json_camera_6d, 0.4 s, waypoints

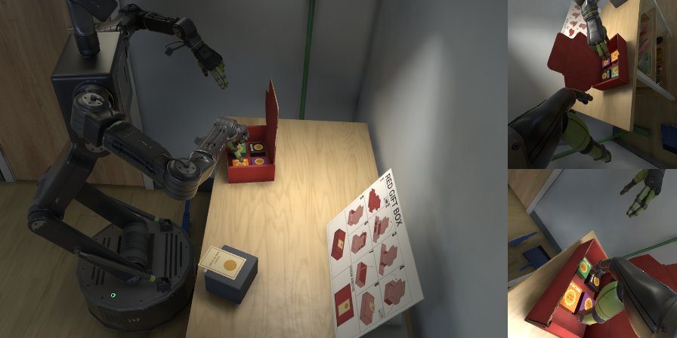R -52 -67 1597, 32 65 69, -12 -69 71, 76, tips 15 1 124, 24 92 126, 6 92 125, -10 40 66, -22 39 59. L -153 -350 1748, 26 58 78, -65 -49 58, 96, tips 15 12 123, 24 -106 124, 7 -106 125, -10 -40 66, -21 -39 60. Base. Camera 1888, 2 -74 -67
{"right": {"position": [-0.052, -0.067, 1.597], "rotation": [-0.941, 0.308, 0.140, -0.122, -0.694, 0.709], "gripper": 0.076, "thumb": [0.015, 0.001, 0.124], "index": [0.024, 0.092, 0.126], "middle": [0.006, 0.092, 0.125], "ring": [-0.010, 0.040, 0.066], "little": [-0.022, 0.039, 0.059]}, "left": {"position": [-0.153, -0.350, 1.748], "rotation": [-0.712, 0.656, -0.251, -0.653, -0.489, 0.578], "gripper": 0.096, "thumb": [0.015, 0.012, 0.123], "index": [0.024, -0.106, 0.124], "middle": [0.007, -0.106, 0.125], "ring": [-0.010, -0.040, 0.066], "little": [-0.021, -0.039, 0.060]}, "base": [0.000, 0.000, 0.000]}

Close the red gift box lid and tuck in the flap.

{"right": {"position": [-0.052, -0.093, 1.573], "rotation": [-0.941, 0.308, 0.140, -0.122, -0.694, 0.710], "gripper": 0.076, "thumb": [0.015, 0.001, 0.124], "index": [0.024, 0.093, 0.125], "middle": [0.007, 0.093, 0.126], "ring": [-0.010, 0.041, 0.066], "little": [-0.021, 0.039, 0.059]}, "left": {"position": [-0.152, -0.377, 1.725], "rotation": [-0.712, 0.655, -0.252, -0.654, -0.488, 0.578], "gripper": 0.096, "thumb": [0.015, 0.012, 0.123], "index": [0.023, -0.105, 0.124], "middle": [0.007, -0.106, 0.125], "ring": [-0.010, -0.041, 0.065], "little": [-0.021, -0.039, 0.060]}, "base": [0.000, 0.000, 0.000]}
